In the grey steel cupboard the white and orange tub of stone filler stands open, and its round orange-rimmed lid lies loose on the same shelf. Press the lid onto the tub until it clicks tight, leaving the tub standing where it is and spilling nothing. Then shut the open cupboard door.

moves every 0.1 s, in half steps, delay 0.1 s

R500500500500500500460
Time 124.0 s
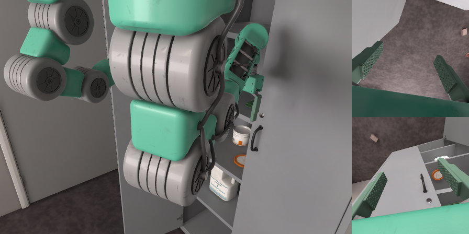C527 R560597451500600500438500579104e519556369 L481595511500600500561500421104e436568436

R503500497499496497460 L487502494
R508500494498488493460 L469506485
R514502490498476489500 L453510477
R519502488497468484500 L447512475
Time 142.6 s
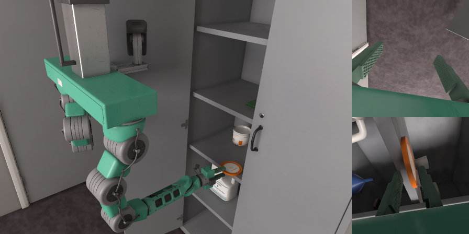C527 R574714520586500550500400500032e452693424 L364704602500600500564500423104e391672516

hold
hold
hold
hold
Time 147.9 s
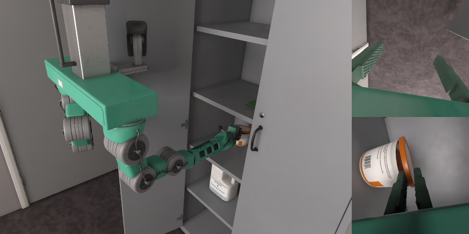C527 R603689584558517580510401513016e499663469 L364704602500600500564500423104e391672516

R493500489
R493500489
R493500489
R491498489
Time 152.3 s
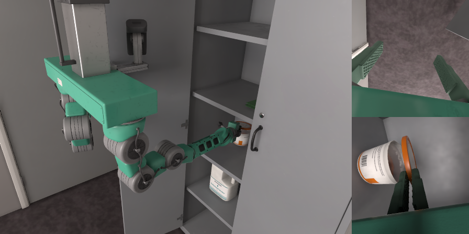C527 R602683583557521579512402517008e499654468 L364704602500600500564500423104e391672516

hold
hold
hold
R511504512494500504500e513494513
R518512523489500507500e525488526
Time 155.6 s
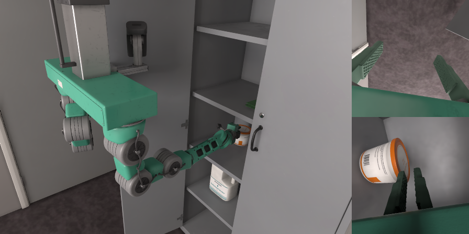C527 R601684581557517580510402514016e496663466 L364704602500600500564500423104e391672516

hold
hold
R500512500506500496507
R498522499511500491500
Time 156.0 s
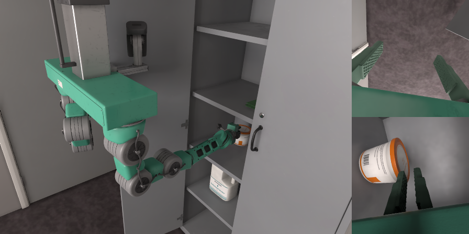C527 R601684582558516580509401513016e496665466 L364704602500600500564500423104e391672516

R500534500513500492500
R503530503511500491500
R508524507
R509516511503500497500
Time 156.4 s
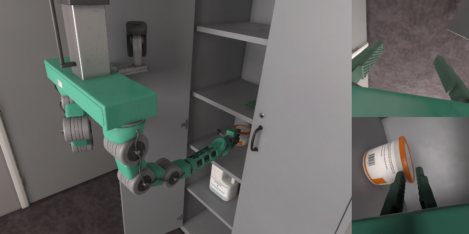C527 R602690582558507581504400506023e497677466 L364704602500600500564500423104e391672516

R508506513503500499500
R508506513502500501477
R507502511
hold
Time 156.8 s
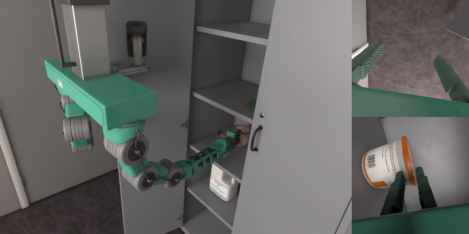C527 R604691585558505581503400504022e499678468 L364704602500600500564500423104e391672516

R503500503
hold
hold
hold
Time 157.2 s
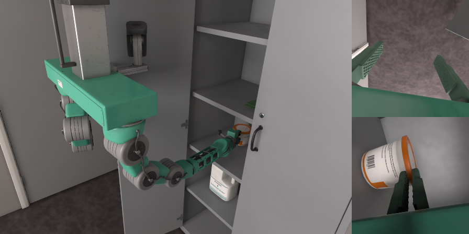C527 R604691585558506581504400504009e499678469 L364704602500600500564500423104e391672516

hold
R499500497
R497500497
R497502497
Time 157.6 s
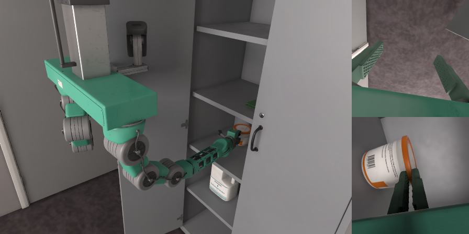C527 R604691585558506581504400504008e499678468 L364704602500600500564500423104e391672516

R497502497501500498500
hold
R499504497503500497500
R498506499505500498500
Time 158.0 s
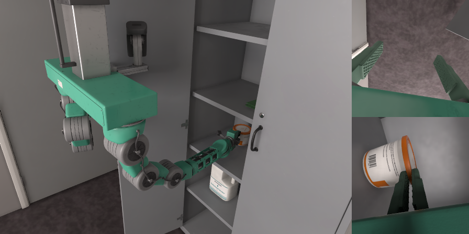C527 R603692584558504581502400503008e498680468 L364704602500600500564500423104e391672516

R499508497506500496500
R498508499504500495500
R500508500503500497500
R500506500
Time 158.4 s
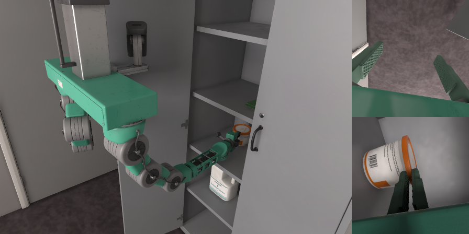C527 R603692584559499581499400499008e498684468 L364704602500600500564500423104e391672516

hold
hold
R501504503
R503502503
R504502506
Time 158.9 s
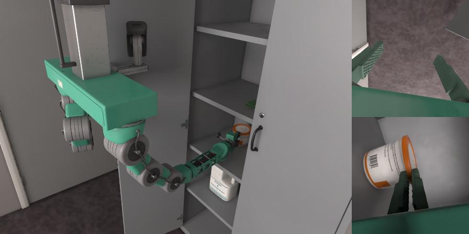C527 R603693584558499581499400499008e498684468 L364704602500600500564500423104e391672516

R506502506497500501500
R504502506497500503500
R502506505494500504500
R499506502492500506500
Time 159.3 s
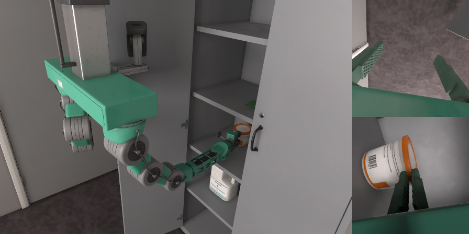C527 R604692585558501581500400500008e499682469 L364704602500600500564500423104e391672516

R499506502491500508500
R499506502491500508500 L500500500
R499506502491500508500
hold
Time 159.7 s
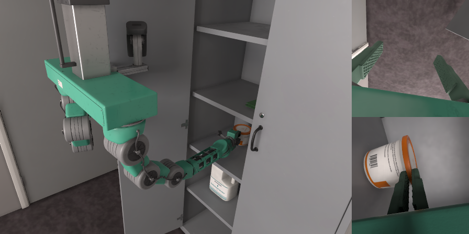C527 R604693585558507581504400506008e499677469 L364704601500600500564500423104e391672516

hold
hold
R500506500497500501510
R500506500497500501508
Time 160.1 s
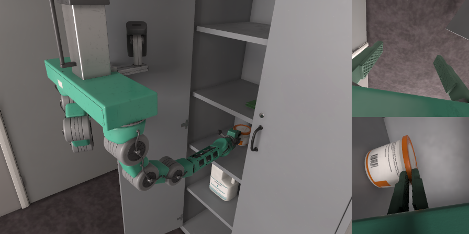C527 R604693585558509581505400507008e499676469 L364704601500600500564500423104e391672516

hold
hold
R500498500
R496498494
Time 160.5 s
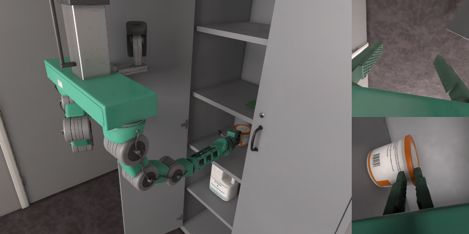C527 R604693585558510581506401508016e499675469 L364704602500600500564500423104e391672516

R490496486
R489484483497500501500
R492470487494500504500
R496454494492500506500
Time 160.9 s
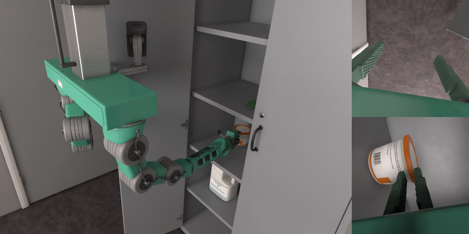C527 R602690583558512580507401510016e497672467 L364704601500600500564500423104e391672516

R499452497492500506500e497450497
R499466497494500504500
hold
hold
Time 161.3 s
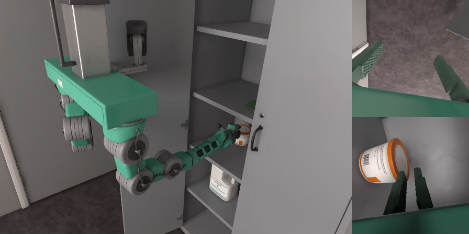C527 R602684582558517580510402514016e497665466 L364704602500600500564500423104e391672516

hold
hold
hold
R511502517495500502484
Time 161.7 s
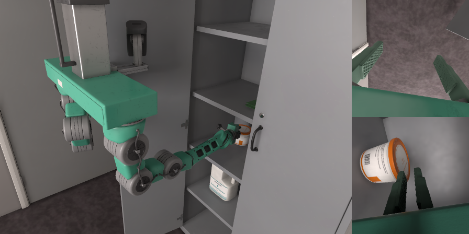C527 R602684582558517580510401514016e497665466 L364704602500600500564500423104e391672516

R524506534489500507500
R537506553485500512500
R543510559483500513500
R541512554483500513500
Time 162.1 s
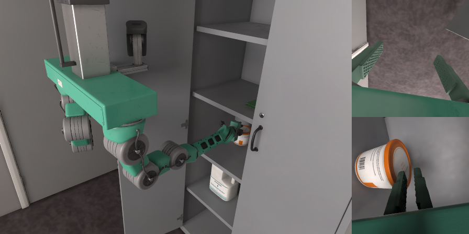C527 R608685591556528578516404522009e506653476 L364704602500600500564500423104e391672516

R533514545483500511500
R519518530489500509500
R509522516492500504500
R501526503
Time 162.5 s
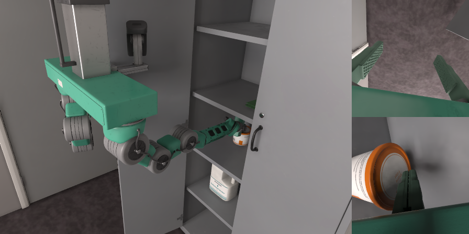C527 R613689598554537575522407530000e514643485 L364704602500600500564500423104e391672516

R497524497
R496526494
R494536492
R492548487
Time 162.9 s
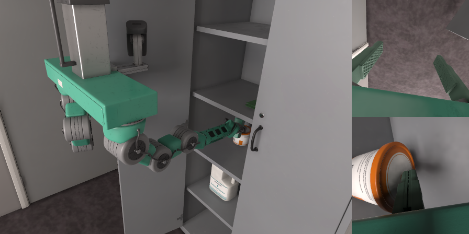C527 R613690598555536576521407529000e513646485 L364704602500600500564500423104e391672516

R489558483
R488568481
R484574480
R484576478
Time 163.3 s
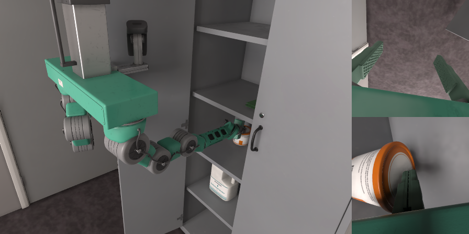C527 R613691598555533577519405527000e512650483 L364704602500600500564500423104e391672516

R484574480
R487564483
R490550486
R493534489
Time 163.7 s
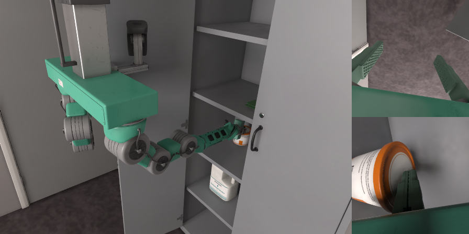C527 R613691598555533577519406527000e512649484 L364704602500600500564500423104e391672516

R496520494
R499506497
R499492497
R493482489500500500500
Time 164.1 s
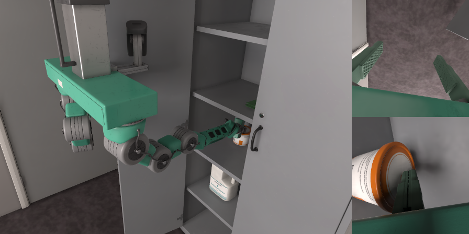C527 R613690598554537575522407530000e513644485 L364704602500600500564500423104e391672516

R485472476508500496500
R471476456513500492500
R457482441517500487500
R454488438520500486500
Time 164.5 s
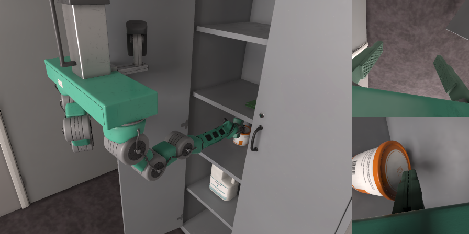C527 R608686590556529578517404523000e505653476 L364704602500600500564500423104e391672516

R458488443519500488500
R473488461514500490500
R488492481
hold
